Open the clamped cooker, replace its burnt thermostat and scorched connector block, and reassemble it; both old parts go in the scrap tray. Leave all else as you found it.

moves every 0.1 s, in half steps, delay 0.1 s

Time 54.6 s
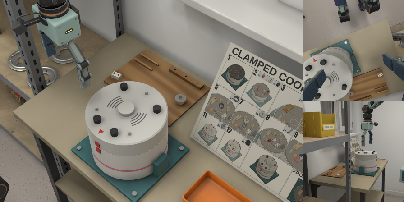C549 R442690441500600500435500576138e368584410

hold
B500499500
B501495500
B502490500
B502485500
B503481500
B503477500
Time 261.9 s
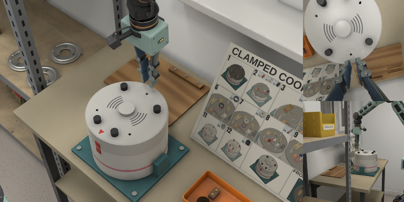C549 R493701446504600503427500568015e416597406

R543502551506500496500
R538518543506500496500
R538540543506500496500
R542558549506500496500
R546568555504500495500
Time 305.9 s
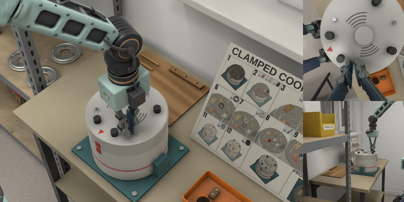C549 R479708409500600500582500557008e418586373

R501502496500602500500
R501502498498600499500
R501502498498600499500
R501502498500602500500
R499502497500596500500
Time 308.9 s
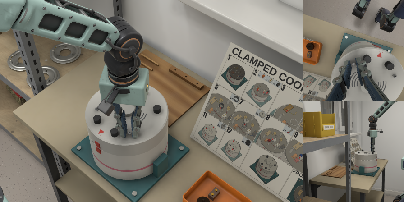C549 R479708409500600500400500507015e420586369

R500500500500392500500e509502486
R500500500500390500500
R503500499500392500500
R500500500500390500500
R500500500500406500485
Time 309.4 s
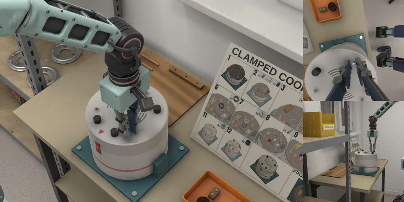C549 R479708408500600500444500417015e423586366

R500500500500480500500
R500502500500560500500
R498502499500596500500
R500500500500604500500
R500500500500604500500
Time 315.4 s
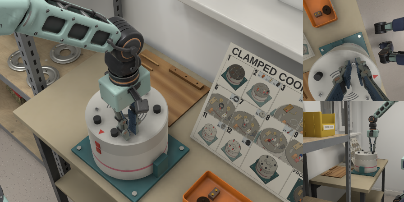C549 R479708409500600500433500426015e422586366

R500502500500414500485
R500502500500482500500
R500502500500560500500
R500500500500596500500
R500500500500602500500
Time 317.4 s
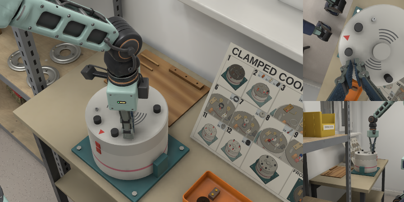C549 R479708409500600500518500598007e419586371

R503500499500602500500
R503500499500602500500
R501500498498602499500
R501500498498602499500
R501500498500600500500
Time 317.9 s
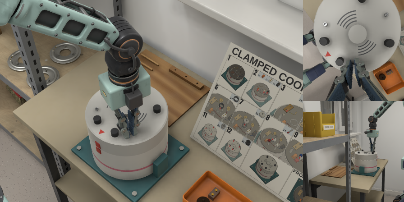C549 R479708409500600500592500539007e418586373

R501500498500600500500
R501500498500602500500
R501500498500604500500
R499500497500596500500
R499500497500558500500
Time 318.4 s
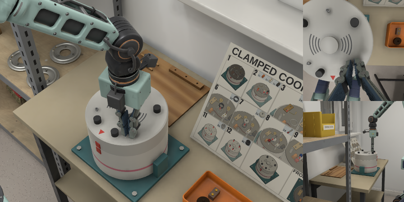C549 R479708409500600500584500446007e417586375

hold
hold
R499500497500500500500
R499500497500492500510
R499500497498454499507
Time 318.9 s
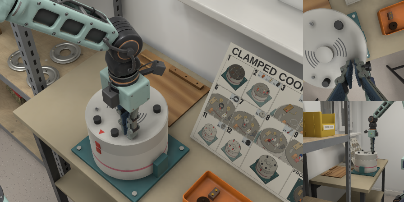C549 R479708409500600501568500426007e417586375

R499500497498414499500
R500500500499398502500
R500500500499396502500
R500500500500394500500
R499500502500392500500
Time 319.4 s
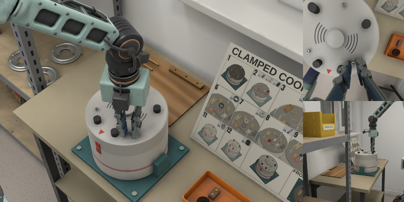C549 R479708408500600500600500490015e418586375

R500500500500394500500
R500500500500396500500e505500487
R500500500500394500500
R500500500500396500500
R500500500500396500500
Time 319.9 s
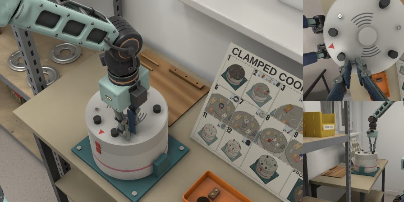C549 R479708408500600500560500580015e419586372

R500500500500394500500
R500500500500394500500
R500500500500394500500
R500500500500394500500
R500500500500394500500
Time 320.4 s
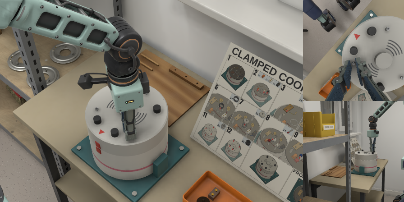C549 R479708409500600500465500594015e419586370

R500500500498392499500
R500500500498394499500
R500500500500396500500
R500500500499394502500
R500500500500392500500
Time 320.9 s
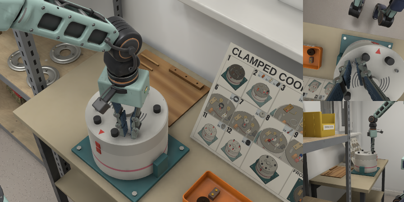C549 R479708409500600500402500521015e420586369

R502500501500394500500
R501500498500396500500e509502486
R500502500500394500500
R500502500500396500500
R500502500498408499485
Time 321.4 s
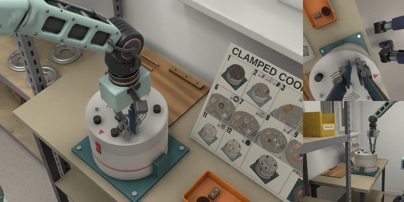C549 R479708408500600500430500428015e422586366

R500502500500484500500
R500502500500564500500
R500500500500602500500
R500500500500608500500
R500500500500606500500
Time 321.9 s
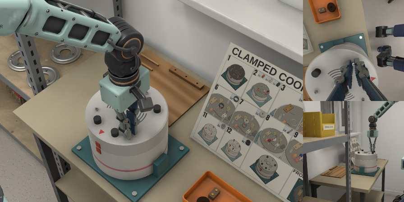C549 R479708409500600500426500433008e422586367

R500500500500608500500
R500500500500606500500
R500500500500608500500
R502500501500606500500
R502500501500608500500
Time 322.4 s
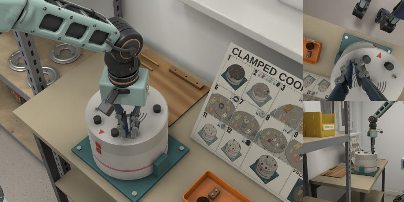C549 R479708408500600500404500527008e420586369

R502500501501606498500
R502500501501606498500
R502500501500608500500
R502500501500606500500
R503500499500608500500
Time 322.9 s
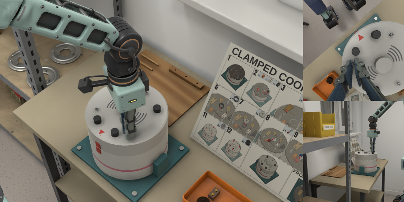C549 R479708409500600500471500596008e419586371

R503500499501606498500
R503500499501608498500
R503500499500606500500
R503502499500606500500
R501502498500604500500
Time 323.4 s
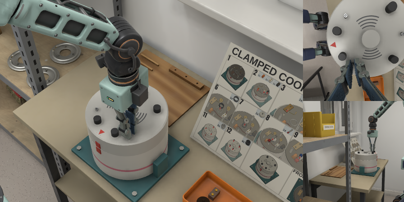C549 R479708409500600500567500574008e418586373

R501502498500606500500
R501502498498606499500e500500500
R501502498500606500500
R501502498500608500500
R500502500500608500500
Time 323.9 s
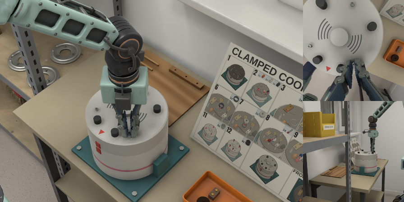C549 R479708409500600500599500483008e418586374

R500502500500598500500
R500502500500560500500
hold
R500502500500504500500
hold
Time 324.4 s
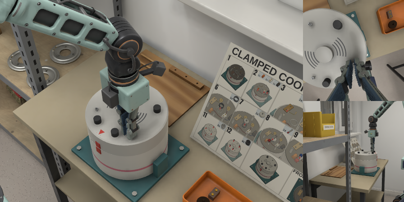C549 R479708409500600500566500425007e417586375

hold
R500502500500500500510
R500502500500500500507
hold
hold
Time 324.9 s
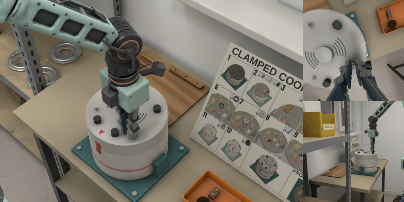C549 R479708409500600500565500424014e417586375

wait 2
R500500500
R500494500500492500500
R500492500500466500500
R499492502500436500500
R501490503500412500500
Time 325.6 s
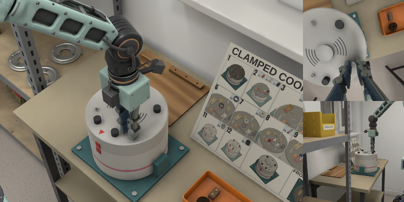C549 R479707408500600500573500432015e417586375

R502488505500400500500
R504486508500396500500
R504486512500392500500
R507488517500392500500
R507490522500394500500
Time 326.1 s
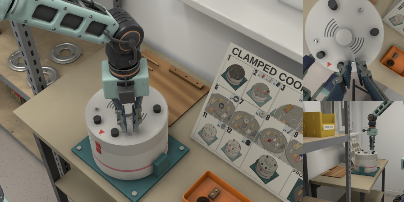C549 R480704410500600500598500518015e416586373

R508490526500394500500
R509492529500396500500
R511494529500394500500
R511496529500392500500
R509496529500396500500
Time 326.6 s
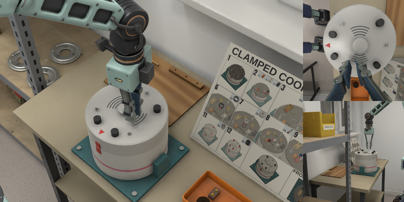C549 R482702418500600500536500593015e420587375

R509498529500394500500
R508498531500394500500e524508498
R510498531500394500500
R511500529500394500500
R511500529500392500500
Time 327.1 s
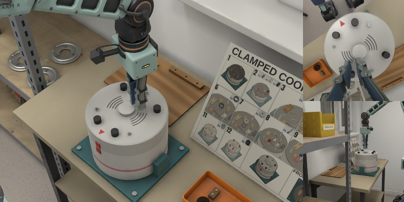C549 R485701426500600500441500581015e426589375

R511500529500394500500
R509500529500394500500
R509502529500396500500
R510502527502396501500
R508502524502392501500
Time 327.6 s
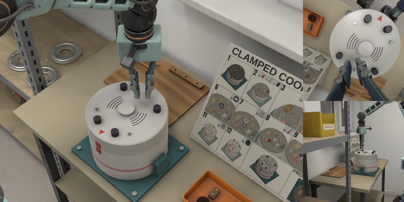C549 R487701434500600499400500493015e434592376

R506504519500394500500
R505504517500396500500e531514490
R507506517500394500500e533516486
R506508513500394500500e532516488
R502508511500396500500e528516487
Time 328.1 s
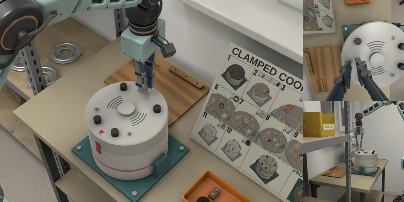C549 R489702439500600500454500411015e442596374

R502506507500394500500
R501506504502402501500
R502504501502442501500
R500502500500482500500
hold
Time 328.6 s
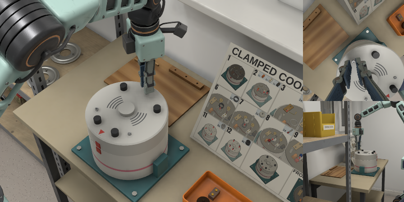C549 R490704441499600500537500407015e449600371

R500500500500500500500
hold
hold
R498514499
R496524499
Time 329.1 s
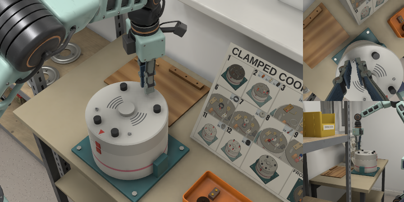C549 R490704441500600500538500408015e449600371

R498526499
R500518500
hold
R500502500
hold
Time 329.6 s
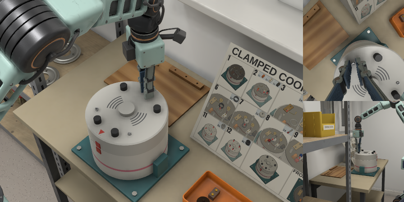C549 R489708441500600500538500407015e450601371

hold
R500500500
R500498500500508500493
R500498500500546500493
R500500500500586500488
R501500498500602500500
R501500498500606500500
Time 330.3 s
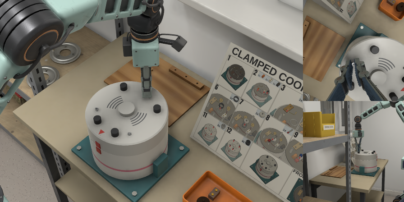C549 R489708441499600500495500400008e448600373

R501500498500608500500
R501500498498608499500
R501500498498606499500
R501500498500608500500
R501500498500608500500
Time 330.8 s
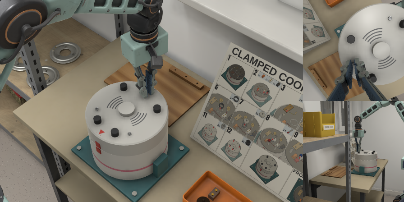C549 R489708441500600500412500452008e442597379

R501500498498608499500
R501500498498608499500
R501500498500608500500
R501500498500606500500
R501500498500608500500
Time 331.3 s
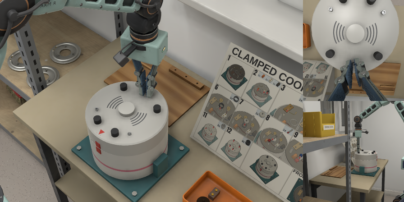C549 R489708441500600501413500550008e437596384

R501500498500608500500e490498511
R501500498500608500500
R501500498500606500500
R501500498500608500500
R501500498500606500500
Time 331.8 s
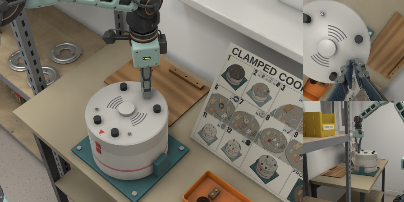C549 R489708441500600500499500600008e433595388

R501500498499606502500
R501500498500606500500
R501500498498608499500
R501500498498608499500
R501500498500608500500
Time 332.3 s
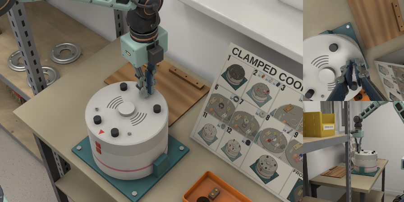C549 R489708441500600500584500554008e430595393

R501500498500608500500
R501500498500600500500
R501500498498562499500
R501500498498522499500
hold
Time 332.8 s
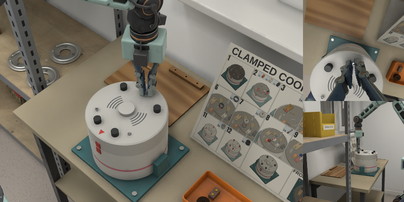C549 R489708441500600500598500478008e426596397

hold
R501500498500452500510
R501500498500406500507
R499500497500392500500
R497500501500394500500
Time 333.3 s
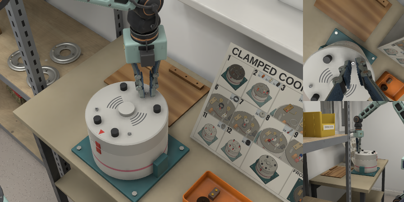C549 R490708441500600500598500521015e427595396

R499500502500392500500
R501500503498392499500
R500500500500392500500e518500479
R500500500500394500500
R500500500500394500500
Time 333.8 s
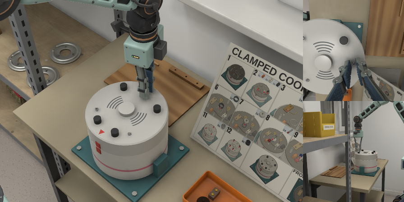C549 R489708441500600500532500595015e431595391

R499500502500392500500
R500500500500390500500
R501500498500392500500
R500500500497392501500
R500500500498392499500
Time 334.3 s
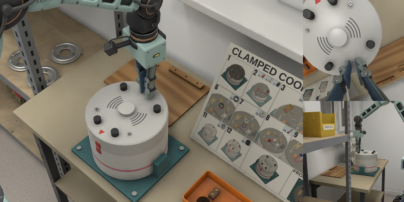C549 R489708441500600500436500577015e435595386

R500500500500392500500
R500500500500392500500
R500500500500394500500
R500500500500394500500e523506478
R500500500500394500500
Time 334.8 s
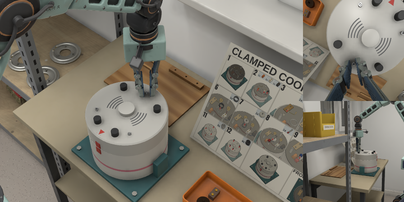C549 R489708441500600500401500484015e439596382

R500502500500394500500
R500500500500392500500
R500500500500392500500
R500500500500394500500
R500500500498408499485
